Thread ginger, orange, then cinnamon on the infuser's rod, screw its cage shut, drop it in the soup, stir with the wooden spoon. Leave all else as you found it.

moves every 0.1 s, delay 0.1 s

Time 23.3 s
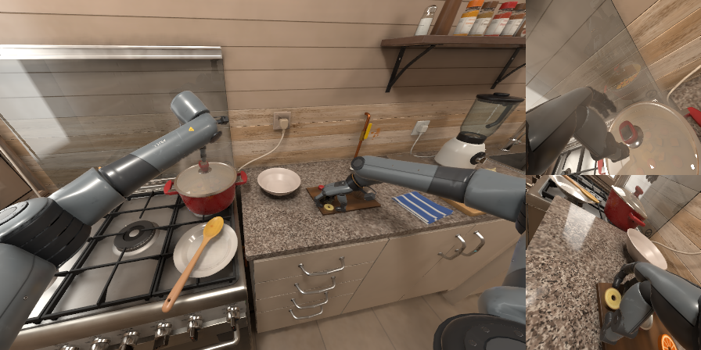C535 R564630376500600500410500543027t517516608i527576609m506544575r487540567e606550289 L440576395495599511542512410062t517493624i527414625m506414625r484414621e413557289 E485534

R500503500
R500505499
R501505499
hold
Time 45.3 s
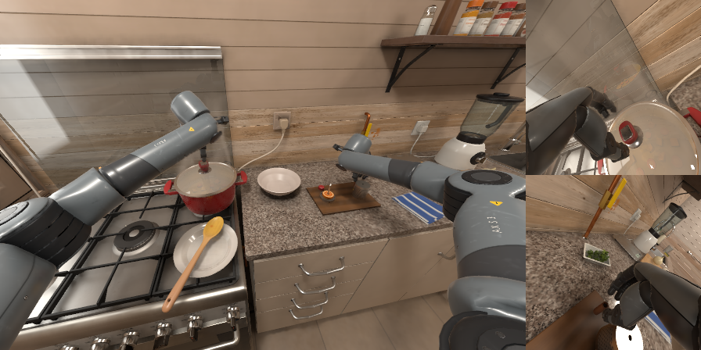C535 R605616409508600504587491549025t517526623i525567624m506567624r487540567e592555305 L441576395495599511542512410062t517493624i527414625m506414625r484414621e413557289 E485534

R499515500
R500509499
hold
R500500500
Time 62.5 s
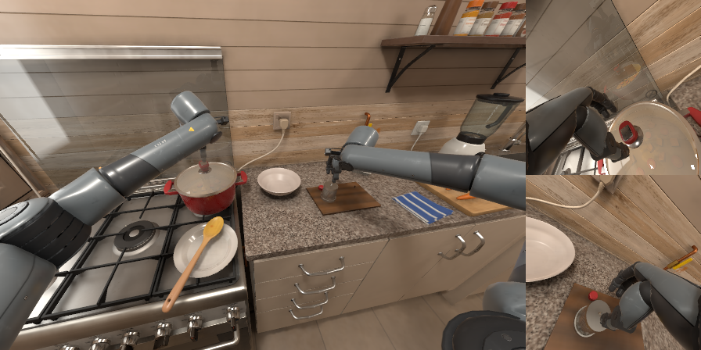C535 R568602395500600501507499600040t517519624i526575625m506575625r487541566e605543288 L440576395495599511542512410062t517493624i527414625m506414625r484414621e413558289 E485534

R500500504500482500500t500499500i500500499r500499500
R499500504500482500500t500499500i500501500
R499499504500482500500r500500501
R499500504500482500500m500501501
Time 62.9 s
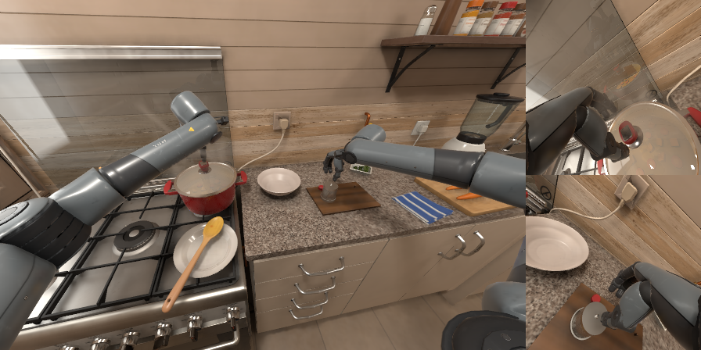C535 R568603397500600501479499598038t517519624i526574624m506574624r487540566e605543289 L440576395495599511542512410062t517493624i527414625m506414625r484414621e413558289 E485534

R500500504499482500500
R500499505499482500500
R499500505500482500500
R500500504500482500500
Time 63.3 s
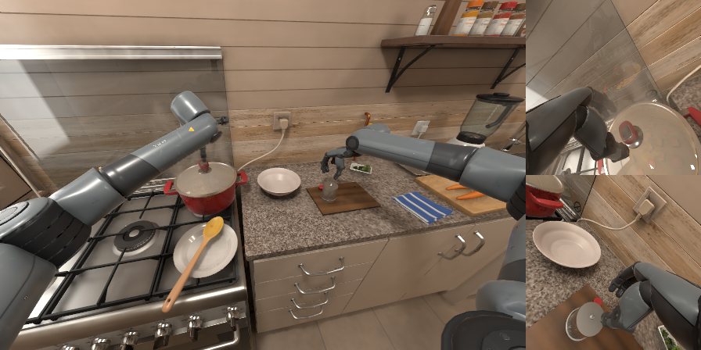C535 R567602399500600500453500589039t517519624i526575625m506575625r487540567e603544292 L440576395495599511542512410062t517493624i527414625m506414625r484414621e413558289 E485534

R500499504500482500500
R499499504500482500500
R499500504500481500500e487505515
R500500505500481500500
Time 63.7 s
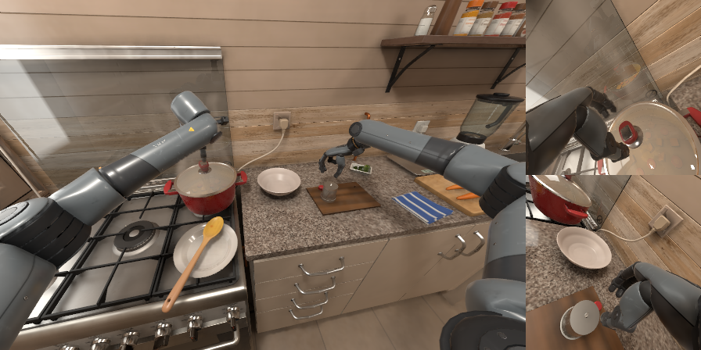C535 R567603401499600500431499572039t517519624i526575625m506575625r487540567e599547297 L440576395495599511542512410062t517493624i527414625m506414625r484414621e413558289 E485534

R500499505500482499500
R500499504500482499500
R499499505500482500500
R499500505500483500500
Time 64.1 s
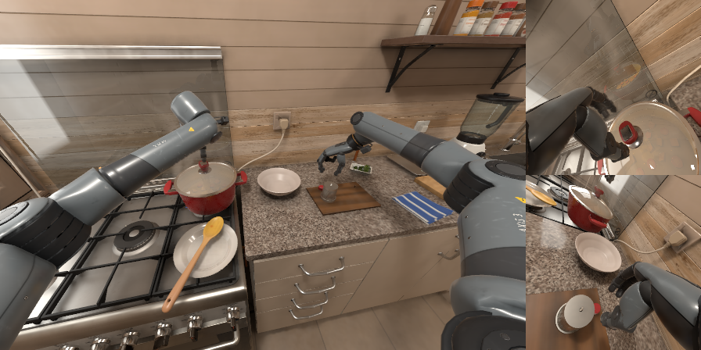C535 R567602403500600500414500550039t517519624i526575625m506575625r487540567e592550304 L440576395495599511542512410062t517493624i527414625m506414625r484414621e413558289 E485534

R499505505500487500500
R499510505500492500500
R500509507501494499500
R501507508502494499500
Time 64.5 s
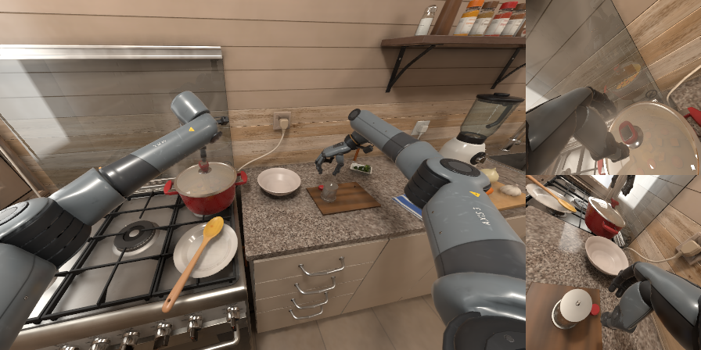C535 R567605405499600500406499534039t517519624i526575625m506575625r487540567e581554312 L440576395495599511542512410062t517493624i527414625m506414625r484414621e413558289 E485534

R498510504500496499500
R498511499
R501505499499500500500
R502501499
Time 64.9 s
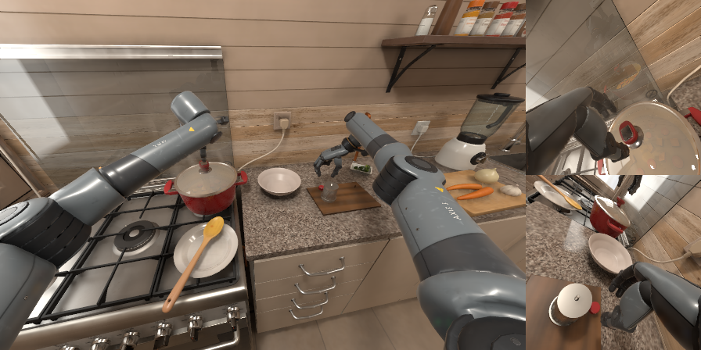C535 R567609406500600501404500530039t517519624i526575625m506575625r487540567e568555318 L441577395495599511542512410062t517493624i527414625m506414625r484414621e413558289 E485534

hold
hold
hold
hold
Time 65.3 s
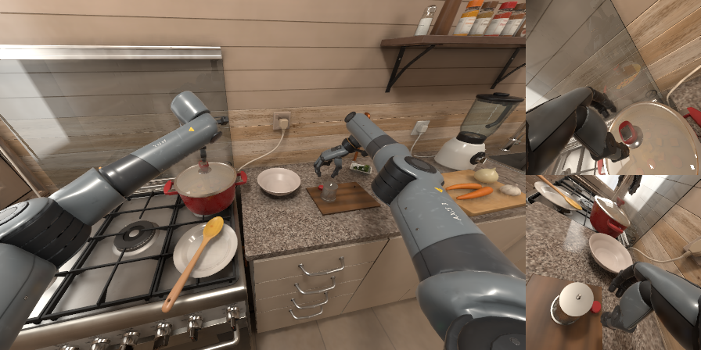C535 R567609406500600500405500530039t517519624i526575625m506575625r487540567e567556318 L440576395495599511542512410062t517493624i527414625m506414625r484414621e413558289 E485534

R500506501501503500500e523505491
R499513501500506500500e534510487
R500517499499506500500e524512488
R499514501500506501500
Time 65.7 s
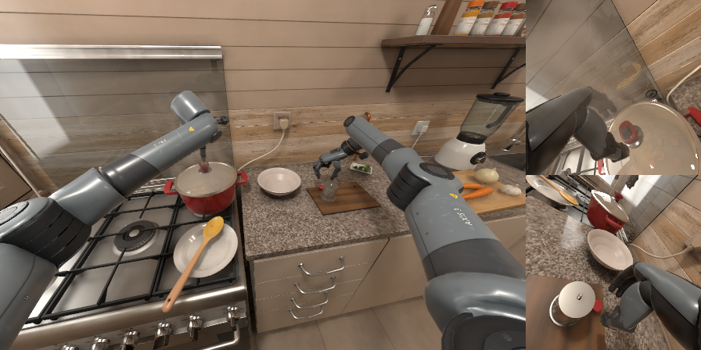C535 R566613407500600500406500535039t517519624i526575625m506575625r487540567e574558316 L440576395495599511542512410062t517493624i527414625m506414625r484414621e413558289 E485534

R499509501
hold
R499500499
R500500499
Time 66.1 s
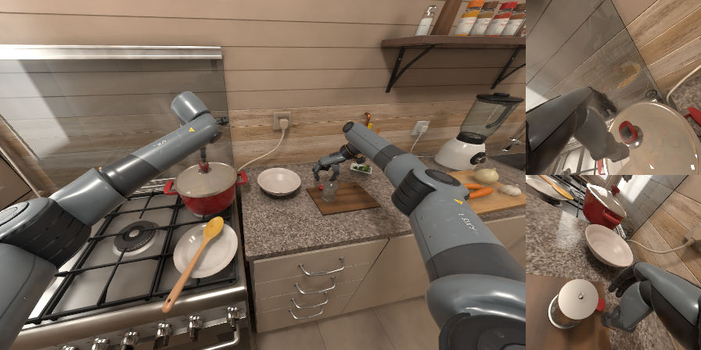C535 R566616407500600500408499539039t517519624i526575625m506575625r487540567e578561314 L441577395495599511542512410062t517493624i527414625m506414625r484414621e413558289 E485534

hold
hold
R498510498
R497520496
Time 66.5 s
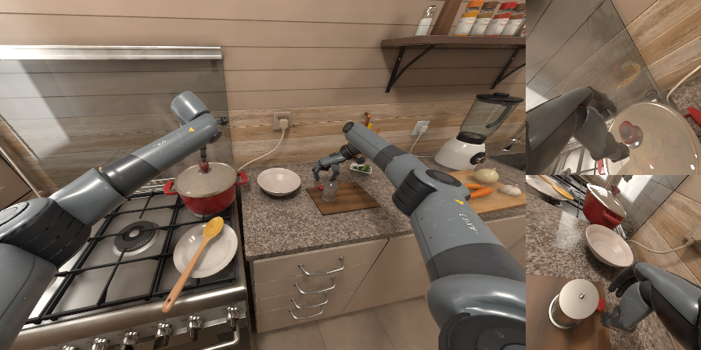C535 R566617407499600501408499539039t517519624i526575625m506575625r487540567e578561314 L440577395495599511542512410062t517493624i527414625m506414625r484414621e413558289 E485534

R498522497500501500500
R499518499
R499511499
hold
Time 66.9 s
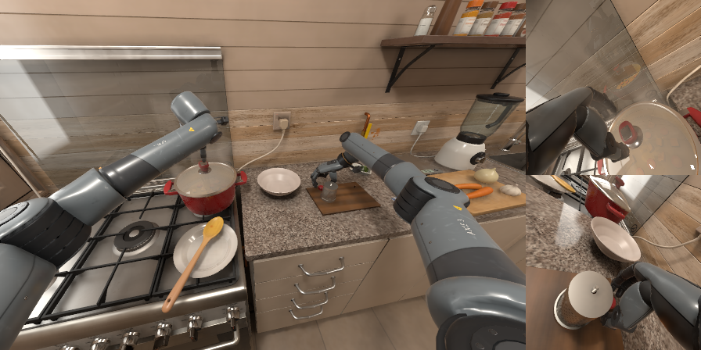C535 R565626406500600500408499540039t517519624i526575625m506575625r487540567e579565313 L440577395495599511542512410062t517493624i527414625m506414625r484414621e413558289 E485534

hold
R500499500t500503500i500497500m500497500
Rt500505500i500495500m500494500
Rt500505500
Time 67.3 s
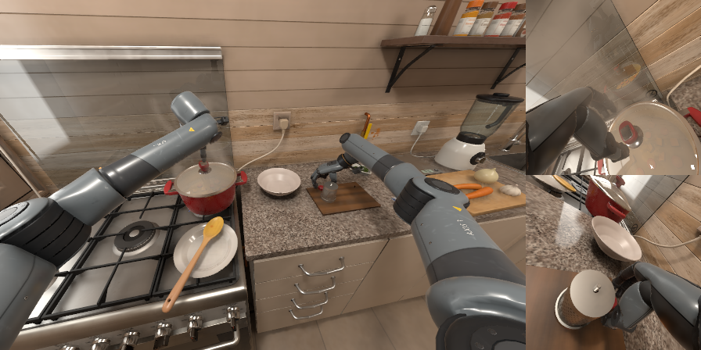C535 R565626406500600501408499540036t517520624i526573625m506573625r487540567e579565313 L440576395495599511542512410062t517493624i527414625m506414625r484414621e413558289 E485534

Rt500504500i500495500m500494500
Rt500504500i500495500m500494500
Rt500504500i500495500m500494500
Rt500504500i500495500m500494500
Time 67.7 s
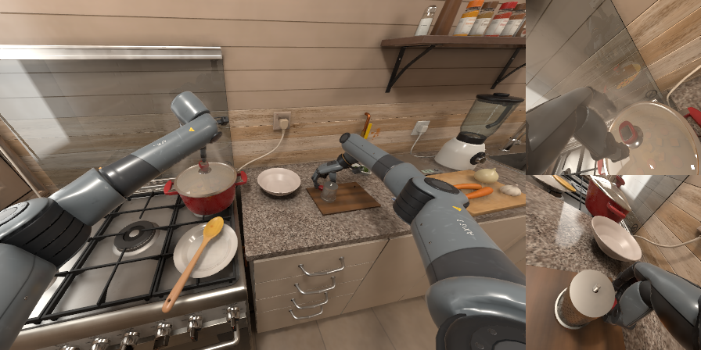C535 R565626406500600500408499540024t517526624i525567625m506565625r487540567e579565313 L440577395495599511542512410062t517493624i527414625m506414625r484414621e413558289 E485534

Rt500504500i500495500m500494500
Rt500502499i500499499m500498499
Rt500509498i500497499m500497498r500500498
Rt501515496i500495498m500495497r500500497
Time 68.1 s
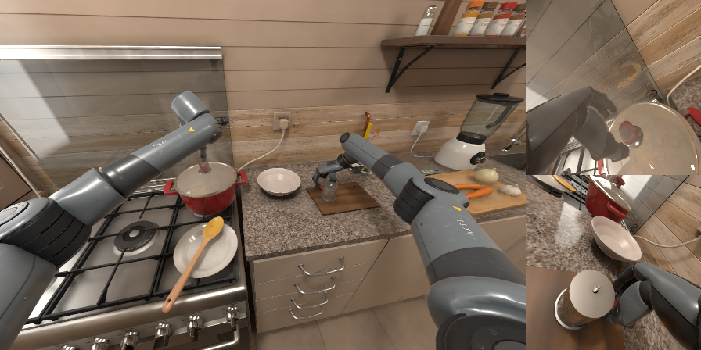C535 R565626406500600501408499540020t517526624i525564625m506562625r487540567e579565313 L440577395495599511542512410062t517493624i527414625m506414625r484414621e413558289 E485534

Rt501516495i499493498m500493497r500500497
Rt502516496i499491498m500492497r500500497
Rr500500497
Rr500500497
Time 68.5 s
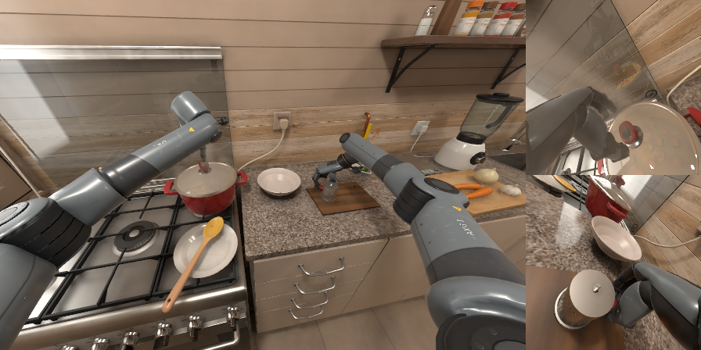C535 R565626406500600500408499540018t517529623i525564625m506562625r487540563e579565313 L440577395495599511542512410062t517493624i527414625m506414625r484414621e413558289 E485534

Rr500500497
hold
Rr500501497
R500495500
